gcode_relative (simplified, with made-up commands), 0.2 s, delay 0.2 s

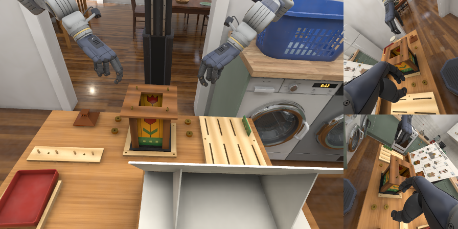R 378 -149 210, 0 0 -100, 43 90 0, 60, tips 15 9 124, 23 85 125, 6 84 126, -10 40 65, -22 40 59. L 378 202 210, 0 0 -100, -34 94 0, 16, tips 15 -32 124, 23 -63 125, 6 -63 125, -10 -40 66, -21 -40 59. Base. Camera 973 46 577, -74 4 -67, 0 100 6

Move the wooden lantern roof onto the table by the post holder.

T1 G91 G1 X3.3 Y40.4 Z4.0 A-0.2 B0.2 C-7.4 S60.4
T2 G91 G1 X0.2 Y0.3 Z-0.1 A0.0 B0.0 C0.0 S5.4
T2 M100 (thumb) -0.7 3.9 2.0
T2 M100 (index) 0.1 -1.3 1.4
T2 M100 (middle) 0.1 -0.4 0.9
T2 M100 (ring) 0.0 0.5 1.2
